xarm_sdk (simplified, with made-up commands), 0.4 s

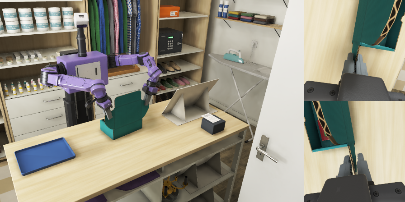R 629 -137 188, -1 29 -96, 100 2 -1, 16. L 622 150 186, -3 -30 -95, -100 -2 4, 7. Base. Camera 1767 -796 923, -68 59 -44, 64 77 4
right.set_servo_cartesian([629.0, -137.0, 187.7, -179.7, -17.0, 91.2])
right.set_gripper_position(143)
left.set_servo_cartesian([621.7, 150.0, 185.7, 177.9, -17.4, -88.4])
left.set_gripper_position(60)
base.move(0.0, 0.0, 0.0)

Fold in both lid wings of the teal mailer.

right.set_servo_cartesian([628.6, -136.9, 187.6, -179.7, -17.0, 91.2])
right.set_gripper_position(88)
left.set_servo_cartesian([621.7, 150.2, 185.7, 177.8, -17.4, -88.3])
left.set_gripper_position(43)
